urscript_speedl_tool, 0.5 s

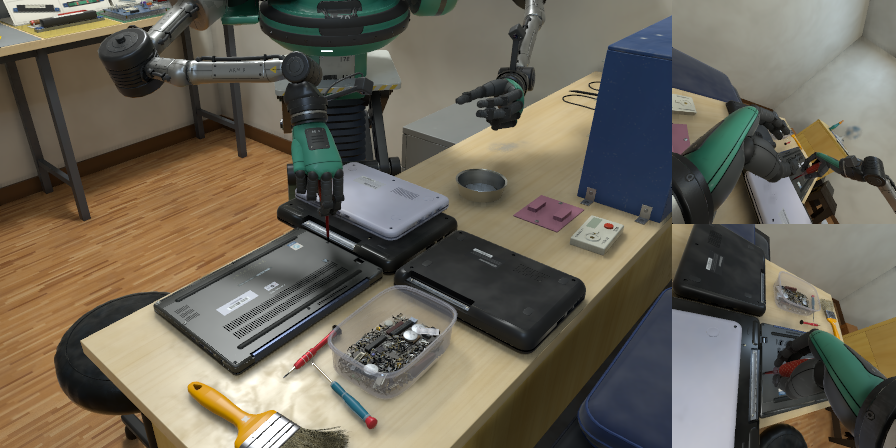R -28 491 884, -6 99 8, 28 10 -96, 9, tips 16 33 124, 24 57 125, 6 55 124, -10 43 56, -22 42 51. L 239 376 1042, -89 2 -46, -46 3 89, 42, tips 15 -18 124, 23 -75 126, 6 -75 125, -10 -40 66, -21 -39 60. Base. Camera 584, -1 51 86, 100 2 0

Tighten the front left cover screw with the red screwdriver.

speedl(in_tool([-0.002, -0.002, -0.025, 0.00, -0.01, 0.01]), a=5) # right
rq_move(253) # right
set_thumb([-0.002, -0.005, 0.001]) # right
set_index([0.000, 0.000, 0.000]) # right
set_middle([0.000, 0.002, 0.001]) # right
set_ring([0.000, 0.000, 0.000]) # right
set_little([0.000, 0.000, 0.000]) # right
speedl(in_tool([0.000, 0.000, 0.000, 0.00, 0.00, 0.00]), a=5) # left
rq_move(143) # left
set_thumb([0.000, 0.000, 0.000]) # left
set_index([0.000, 0.000, 0.000]) # left
set_middle([0.000, 0.000, 0.000]) # left
set_ring([0.000, 0.000, 0.000]) # left
set_little([0.000, 0.000, 0.000]) # left
set_base([0.000, 0.000, 0.000])
